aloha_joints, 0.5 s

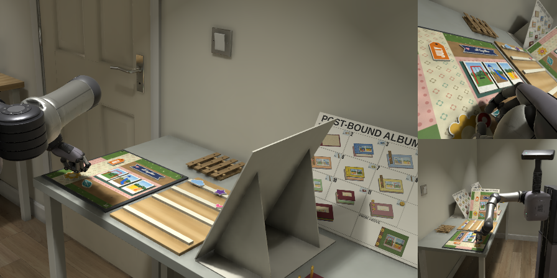R joints 95 -4 57 77 78 90 -12, 512 36 826, 25 4 -97, 17 -98 1, 8, tips 14 25 91, 15 53 91, 6 37 56, -9 35 50. Torso joints 759. Base. Camera -723 -888 1509, 87 35 -35, 38 -92 3
[1.651, -0.065, 0.991, 1.345, 1.356, 1.572, -0.210, 0.10, 0.014, 0.025, 0.091, 0.015, 0.053, 0.091, 0.006, 0.037, 0.056, -0.009, 0.035, 0.050, 0.759, 0.000, 0.000, 0.000]

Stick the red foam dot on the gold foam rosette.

[1.595, -0.139, 0.981, 1.241, 1.348, 1.560, -0.219, 0.08, 0.014, 0.025, 0.091, 0.015, 0.053, 0.092, 0.006, 0.037, 0.055, -0.009, 0.035, 0.049, 0.759, 0.000, 0.000, 0.000]
